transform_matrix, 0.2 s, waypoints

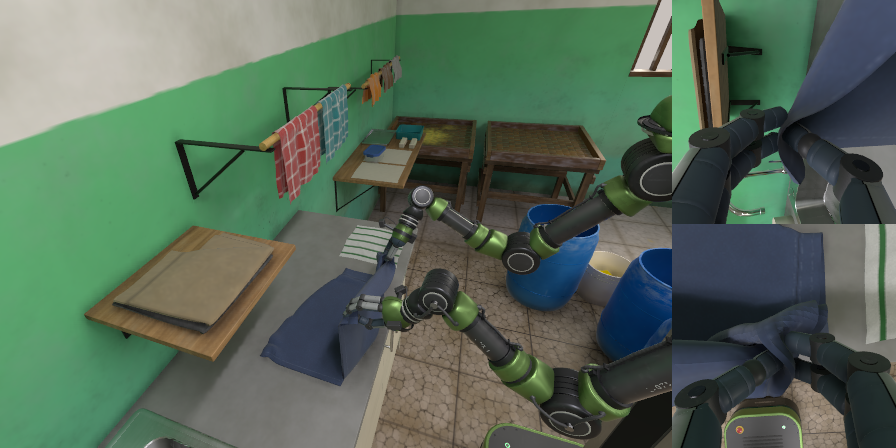R 696 -211 1077, 38 0 -93, 0 -100 0, 0, tips 0 -7 142, 12 9 145, -12 8 145. L 710 149 1180, 96 1 -27, -27 0 -96, 0, tips 0 6 146, 12 -6 147, -12 -7 147. Base. Camera 517 699 1838, 31 -77 -56, -94 -34 -5
right matrix: 0.926 0.003 0.377 0.696 0.002 -1.000 0.003 -0.211 0.377 -0.002 -0.926 1.077; gripper: 0.000; thumb: 0.000 -0.007 0.142; index: 0.012 0.009 0.145; middle: -0.012 0.008 0.145
left matrix: 0.006 -0.275 0.961 0.710 -1.000 -0.004 0.005 0.149 0.002 -0.961 -0.275 1.180; gripper: 0.000; thumb: 0.000 0.006 0.146; index: 0.012 -0.006 0.147; middle: -0.012 -0.007 0.147
base: 0.000 0.000 0.000

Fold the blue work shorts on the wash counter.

right matrix: 0.926 0.002 0.377 0.696 0.001 -1.000 0.003 -0.211 0.377 -0.002 -0.926 1.078; thumb: 0.000 0.004 0.137; index: 0.012 -0.001 0.140; middle: -0.012 -0.001 0.141
left matrix: 0.006 -0.274 0.962 0.710 -1.000 -0.004 0.005 0.149 0.002 -0.962 -0.274 1.180; thumb: 0.000 -0.015 0.135; index: 0.012 0.010 0.140; middle: -0.012 0.011 0.139
